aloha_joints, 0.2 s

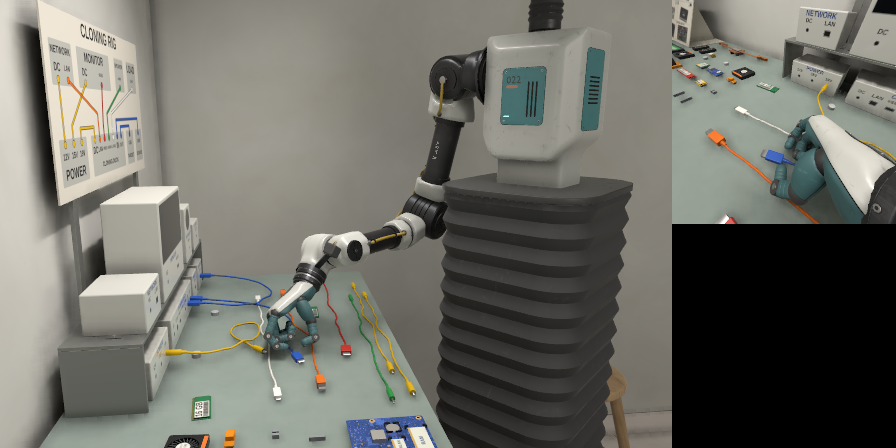R joints -6 13 96 24 -44 30, 449 -253 12, 19 48 -86, 93 -38 0, 14, tips 17 26 106, 17 67 108, 6 43 74, -10 41 66, -21 38 60. Torso joints 446. Base. Camera 1097 470 470, -71 -67 -21, -69 73 0
[-0.104, 0.227, 1.678, 0.419, -0.775, 0.517, 0.15, 0.017, 0.026, 0.106, 0.017, 0.067, 0.108, 0.006, 0.043, 0.074, -0.010, 0.041, 0.066, -0.021, 0.038, 0.060, 0.446, 0.000, 0.000, 0.000]

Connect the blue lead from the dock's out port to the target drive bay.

[-0.084, 0.207, 1.640, 0.434, -0.764, 0.470, 0.15, 0.017, 0.026, 0.106, 0.017, 0.067, 0.108, 0.006, 0.043, 0.074, -0.010, 0.041, 0.065, -0.021, 0.039, 0.060, 0.446, 0.000, 0.000, 0.000]
